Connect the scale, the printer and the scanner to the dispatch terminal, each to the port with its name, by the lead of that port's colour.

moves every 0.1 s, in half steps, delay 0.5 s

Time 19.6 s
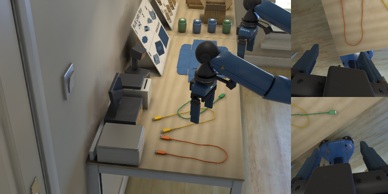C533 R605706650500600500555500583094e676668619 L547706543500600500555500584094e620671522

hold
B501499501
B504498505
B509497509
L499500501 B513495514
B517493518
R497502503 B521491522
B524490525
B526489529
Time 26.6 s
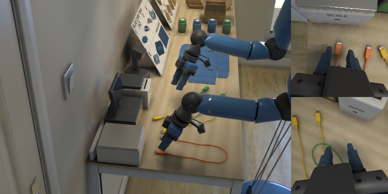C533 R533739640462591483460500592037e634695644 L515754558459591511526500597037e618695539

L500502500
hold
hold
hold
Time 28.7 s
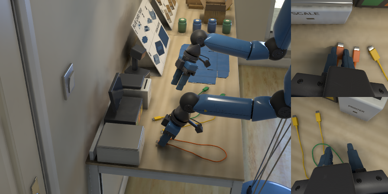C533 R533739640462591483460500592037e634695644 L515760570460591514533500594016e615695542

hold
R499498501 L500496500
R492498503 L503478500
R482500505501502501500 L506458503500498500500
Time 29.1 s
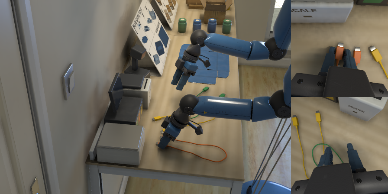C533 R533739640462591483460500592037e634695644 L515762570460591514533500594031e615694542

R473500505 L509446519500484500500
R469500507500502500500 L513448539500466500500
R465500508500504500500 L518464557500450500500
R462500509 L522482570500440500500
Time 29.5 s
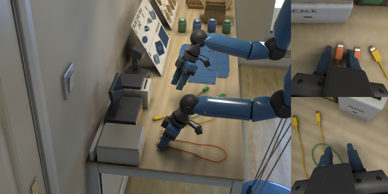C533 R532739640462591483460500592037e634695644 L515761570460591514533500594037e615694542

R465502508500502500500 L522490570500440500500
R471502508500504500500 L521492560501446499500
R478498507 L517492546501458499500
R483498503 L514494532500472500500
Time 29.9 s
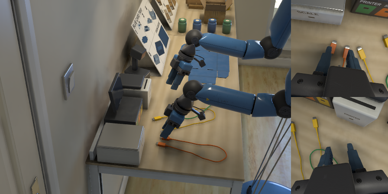C533 R526740641461591484462500592037e629694645 L518750576458590507515500599037e617695543

L509496517500486500500
hold
hold
hold
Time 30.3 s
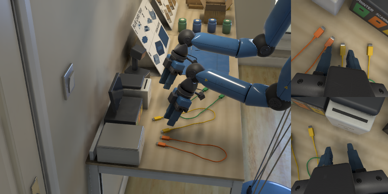C533 R519740643461591485464500593037e622692645 L522748590459591489473500596037e613693551

L493522499500498500500
L487544496
L487550496501498499500
L489548498
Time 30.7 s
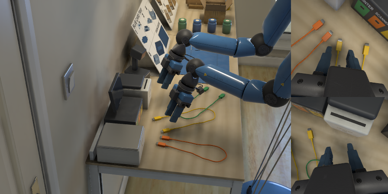C533 R517740643461591485464500593037e620691646 L524747593460591485464500593037e611692555

L493538499
L499526499501500501500
L501512499
L501504499
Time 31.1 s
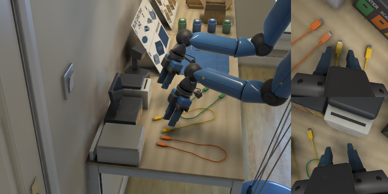C533 R517740643461591485464500593037e620691646 L522753593461591484463500593037e610691555

hold
L500498500500500500463
hold
L500500500
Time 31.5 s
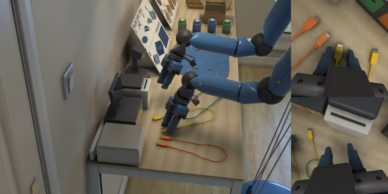C533 R517740643461591485464500593037e620691646 L520761593461591485462499593037e607690556

hold
hold
hold
hold
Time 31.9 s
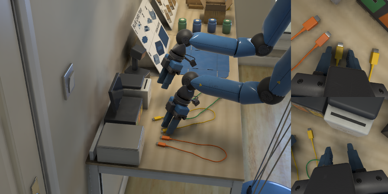C533 R517740643461591485464500593037e620691646 L520761592461591485462499593037e607690556

hold
hold
hold
R500500489 L500486500
R499500472 L501462499
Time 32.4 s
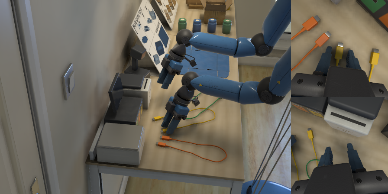C533 R517740643461591485464500593037e620691646 L520761592461591485462499593033e607690556

R500502453 L508446483
R500504438 L518440457
R500502424 L528444431
R498500417 L533452414
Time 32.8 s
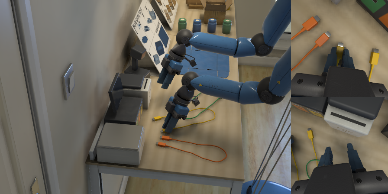C533 R517740643461591485464500593037e620691646 L520761592461591485462499593016e607690556

R498508422 L535460410
R496520436 L532466415
R493526458 L528472431
R492526479 L522480450
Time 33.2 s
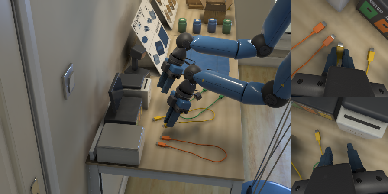C533 R517741634461591485464500593037e620691643 L522751588461591485463499593016e612692552

R494520495 L514490470
R497510500 L505496488
hold
hold
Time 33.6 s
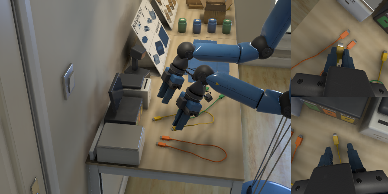C533 R516743617461591486464499593037e618690638 L530741570461591486463499593016e624696542

L501500499
R499506499
R493522499
R489534498499498501500
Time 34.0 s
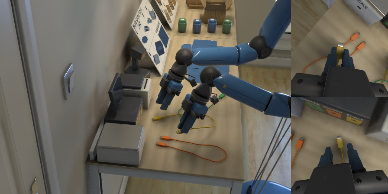C533 R515747614461591485464500593037e617690637 L533738563461591485463499593016e629697540

R490542496
R491542497500498500500
R491536497
R496528499
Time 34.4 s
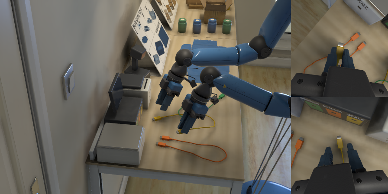C533 R515749614461591485464500593037e617690637 L533738562461591485462499593016e629697539

R499520499
R500512500500500500463
hold
hold
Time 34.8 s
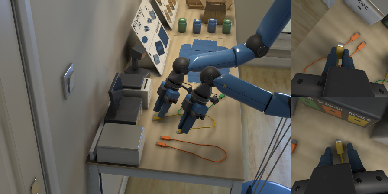C533 R512758613461591484463500593037e613688636 L533738562461591485462499593016e629697539

R500500500
hold
hold
R501488501 L496496496500504500500
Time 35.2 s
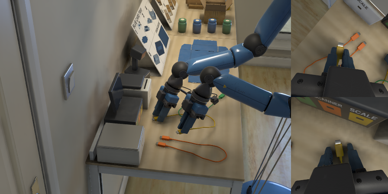C533 R512762613461591484463500593037e611687636 L533738562461591485462499593016e629697539

R501468501 L487488491499512501500
R504444501500502500500 L480480484499522501500
R507424504500504500500 L474476478500528500500
R513414509500518500500 L468472473500534500500
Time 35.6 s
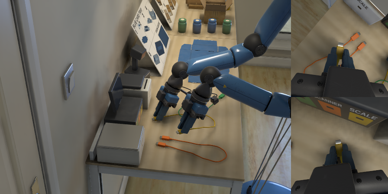C533 R512762613461591484463500593016e611687636 L533738562461591485462499593016e629697539

R516412518500538500500 L462466470500538500500
R521418522500550500500 L464466472500536500500
R519426520500554500500 L471474473499532501500
R515442519500548500500 L477478478499526501500
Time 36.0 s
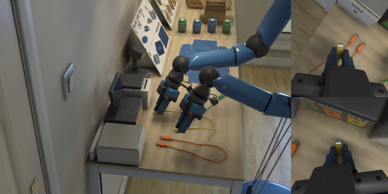C533 R513753614460591485464500593016e613688636 L530736560459591489474500597016e628697539

R512458517501536499500 L482482484500518500500
R509476511501522499500 L487488491500512500500
R503490506
hold
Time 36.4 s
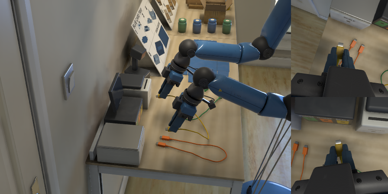C533 R517734618457590496492500600016e619690636 L522729553458591501501499600016e624696539

hold
hold
hold
hold
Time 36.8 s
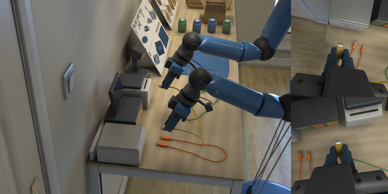C533 R519726620458591507515500599016e619690635 L518726550458590506514500599016e620696538

hold
hold
hold
hold
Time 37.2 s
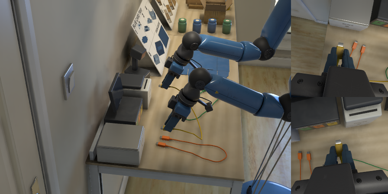C533 R519726621458591507515500599016e619690635 L518726550458590506514500599016e620696538

hold
hold
hold
hold
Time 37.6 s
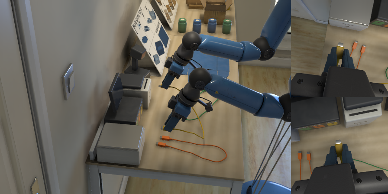C533 R519726621458591507515500599016e619690635 L518726550458590506514500599016e620696538

hold
R493514496 L495516506
R484532494 L486534512
R477548492 L478548518
